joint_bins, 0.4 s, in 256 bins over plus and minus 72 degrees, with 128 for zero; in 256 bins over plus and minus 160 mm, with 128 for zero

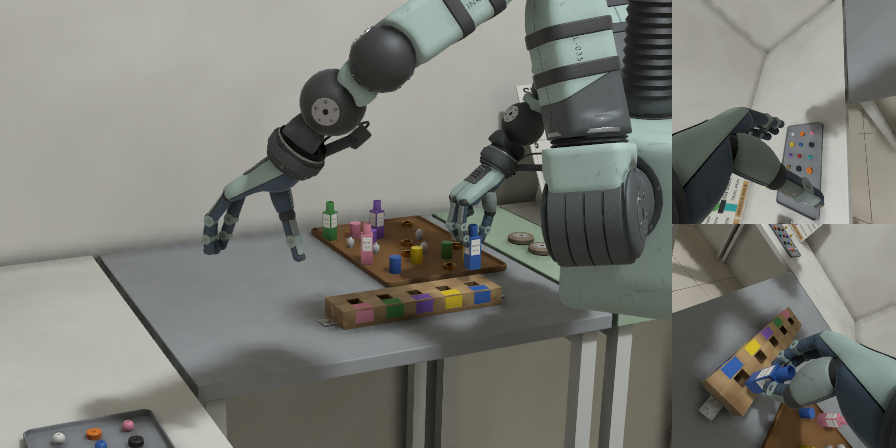R joints 154 20 -45 134 -43 -14 -87, 344 -307 904, 0 -1 -100, 66 75 -1, 15, tips 13 25 104, 20 54 105, 5 53 105, -9 36 47. L joints 170 -13 -36 129 -34 -11 -11, 433 288 1053, 0 0 -100, -100 0 0, 81, tips 13 10 103, 18 -89 104, 3 -89 105, -11 -90 102. Torso joints 680. Base. Camera -109 1373 1444, 36 -89 -29, -92 -38 0

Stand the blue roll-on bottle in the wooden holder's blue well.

126 129 130 130 128 131 125 1 128 128 128 128 128 128 128 128 128 128 128 128 128 128 128 128 128 128 128 255 128 128 128 128 128 128 128 128 128 128 128 128 128 128 128 128
